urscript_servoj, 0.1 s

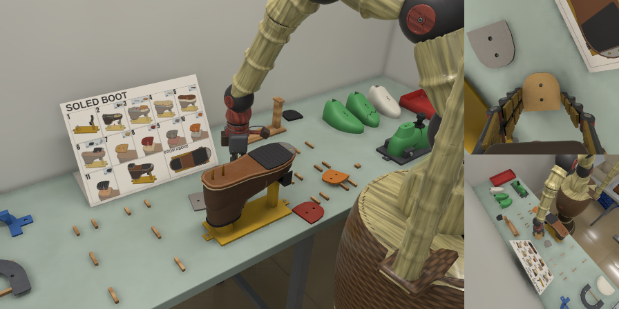R joints -9 30 42 80 0 26 -49, 591 94 19, 1 0 -100, 84 -54 0, 75. Torso joints 299. Base. Camera -251 759 835, 66 -50 -56, -60 -80 2
servoj([-0.1639, 0.5283, 0.7417, 1.4044, 0.0056, 0.4555, -0.8465])
rq_move(110)
set_torso([0.299])
set_base([0.000, 0.000, 0.0000])

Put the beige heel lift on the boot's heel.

servoj([-0.1635, 0.5089, 0.7353, 1.4149, 0.0094, 0.4738, -0.8492])
rq_move(117)
set_base([0.000, 0.000, -0.0001])
